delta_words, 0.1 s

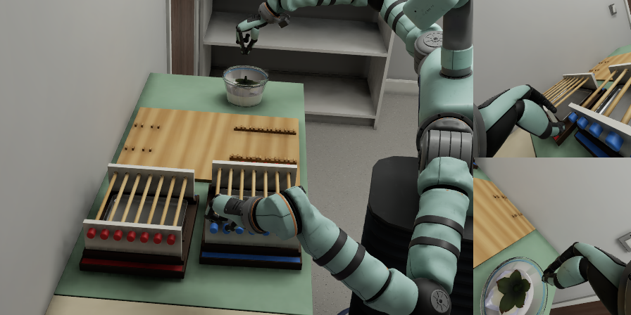R 56 731 1703, -7 100 1, -99 -7 7, 0, tips 13 34 104, 15 43 105, 5 37 55. L 3 758 943, -18 88 43, 89 33 -31, 11, tips 12 -23 104, 13 -57 106, 5 -36 62. Base. Camera 890, 2 54 84, 100 -4 0

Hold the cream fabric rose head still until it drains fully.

R right 0t501504499i500495499m500499502 L right 0 open 1t500500500i500500500m500500500 B500500500
